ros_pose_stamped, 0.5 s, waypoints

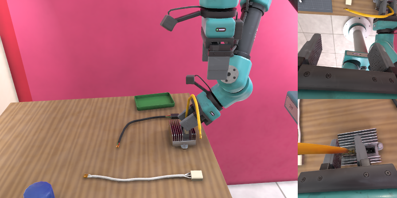R 597 126 75, 78 10 -61, 13 -99 0, 29. L 550 291 328, 0 0 -100, 0 -100 0, 94. Camera 640 866 548, 8 -88 -47, -100 -7 -3
right_pose: {position: {x: 0.5972, y: 0.1255, z: 0.0746}, orientation: {x: -0.896, y: -0.059, z: -0.439, w: 0.029}}
right_gripper: {position: 0.0289}
left_pose: {position: {x: 0.5499, y: 0.2914, z: 0.3279}, orientation: {x: 1.000, y: 0.000, z: 0.000, w: 0.000}}
left_gripper: {position: 0.0940}

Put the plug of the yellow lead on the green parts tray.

right_pose: {position: {x: 0.5967, y: 0.1234, z: 0.1057}, orientation: {x: -0.896, y: -0.058, z: -0.439, w: 0.033}}
right_gripper: {position: 0.0000}
